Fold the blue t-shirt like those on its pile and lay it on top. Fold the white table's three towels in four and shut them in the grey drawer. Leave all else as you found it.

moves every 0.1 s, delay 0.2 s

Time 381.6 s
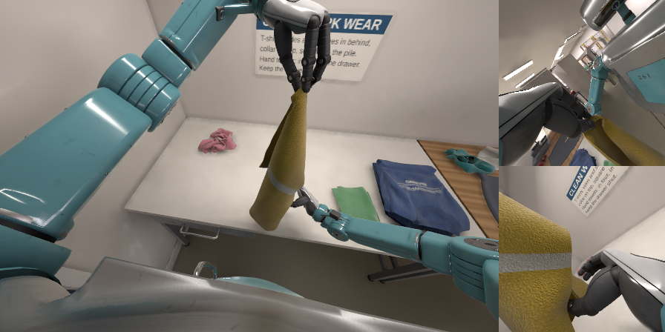C548 R527627330400500504504500600053t515513624i521581625m504580625e606581265 L525529328529591469439542567000t521465625i522450626m505455624e456531319 E510550

hold
hold
hold
hold
hold
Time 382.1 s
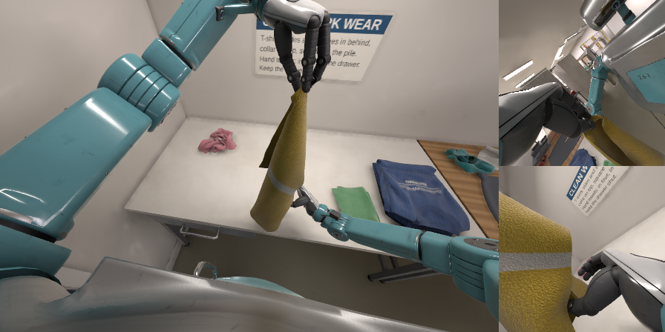C548 R527627330400500504504500600053t515513624i521581625m504580625e606581265 L525529328529591469439542567000t521465625i522450626m505455624e456531319 E510550

hold
hold
hold
hold
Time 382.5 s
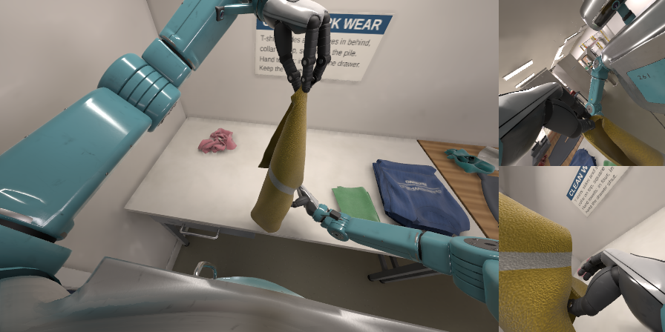C548 R527627330400500504504500600053t515513624i521581625m504580625e606581265 L525529328529591469439542567000t521465625i522450626m505455624e456531319 E510550

hold
hold
hold
hold
